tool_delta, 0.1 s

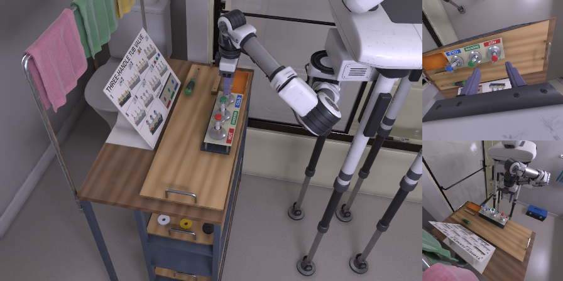R 70 794 1020, 0 100 0, -21 0 -98, 55. Camera 1096, 1 72 69, 100 -2 0

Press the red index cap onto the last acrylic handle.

R501500497500500500500
